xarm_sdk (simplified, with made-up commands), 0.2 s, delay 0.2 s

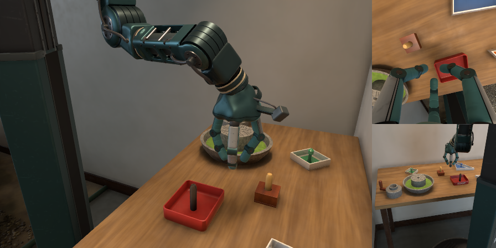R 344 -290 123, 0 0 -100, -100 -9 0, 30, tips 0 -23 152, 20 11 152, -20 12 153. Base. Camera 161 -771 399, 15 92 -37, 99 -17 -1
arm.set_servo_cartesian([343.9, -289.5, 122.7, 179.8, 0.0, -84.9])
arm.set_gripper_position(170)
arm.move_thumb(0.0, -23.2, 152.3)
arm.move_index(19.9, 11.5, 152.2)
arm.move_middle(-20.1, 11.6, 152.7)
base.move(0.0, 0.0, 0.0)

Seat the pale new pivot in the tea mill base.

arm.set_servo_cartesian([425.8, -284.3, 110.3, 180.3, -0.1, -76.8])
arm.set_gripper_position(172)
arm.move_thumb(0.0, -23.2, 152.1)
arm.move_index(20.3, 11.9, 152.0)
arm.move_middle(-20.1, 11.3, 152.8)
